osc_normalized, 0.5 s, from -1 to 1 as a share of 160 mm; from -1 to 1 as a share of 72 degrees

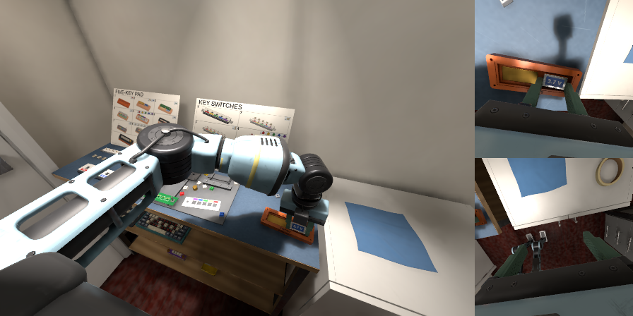R 414 -378 200, 0 0 -100, 0 -100 0, 110. L 492 -63 23, -3 -8 -100, -14 -99 9, 43. Base. Camera 194 27 471, 76 25 -60, 32 -95 0

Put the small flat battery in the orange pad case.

[0.000, 0.000, 0.000, 0.000, 0.000, 0.000, -1.00, 0.001, 0.001, -0.005, 0.000, -0.011, 0.000, -0.06, 0.000, 0.000, 0.000]
